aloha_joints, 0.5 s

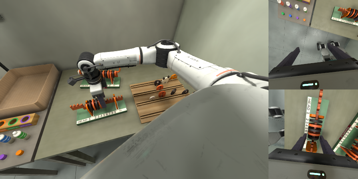R joints 77 26 -86 86 -102 87 -10, 499 -109 106, 1 -1 -100, 94 -34 1, 60. L joints 116 64 -89 118 -68 106 -123, 360 280 344, 0 0 -100, 0 -100 0, 128. Torso joints 371. Base. Head -38 49. Camera 131 -48 587, 51 -40 -76, -61 -79 0
[2.022, 1.116, -1.550, 2.058, -1.187, 1.845, -2.143, 1.00, 1.349, 0.448, -1.509, 1.499, -1.775, 1.524, -0.170, 0.47, 0.371, 0.000, 0.000, 0.000, -0.661, 0.861]

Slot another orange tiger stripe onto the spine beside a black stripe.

[2.020, 1.115, -1.551, 2.060, -1.188, 1.844, -2.141, 1.00, 1.424, 0.566, -1.479, 1.632, -1.704, 1.589, -0.212, 0.45, 0.372, 0.000, 0.000, 0.000, -0.660, 0.861]
